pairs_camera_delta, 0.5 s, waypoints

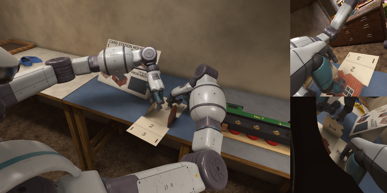R 188 69 973, 6 85 52, -87 -22 45, 39, tips 22 17 145, 22 100 146, 8 54 93. L 51 46 870, 5 92 38, -34 -35 88, 40, tips 22 -17 145, 22 -99 146, 8 -54 93. Base. Camera 615, 2 -83 -56

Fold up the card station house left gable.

R: position x=+0 y=+6 z=+5 rotation rx=-0.7 ry=+0.4 rz=-0.8 grip=+4 thumb thumb_x=+0 thumb_y=+0 thumb_z=+0 index index_x=-1 index_y=+7 index_z=+1 middle middle_x=+1 middle_y=+0 middle_z=+0 | L: position x=+9 y=+54 z=-7 rotation rx=-0.5 ry=+14.3 rz=+10.1 grip=-1 thumb thumb_x=-1 thumb_y=+0 thumb_z=+0 index index_x=+0 index_y=+0 index_z=+0 middle middle_x=+0 middle_y=+0 middle_z=+0 | base forward=+0 left=+0 turn_left=+0.0
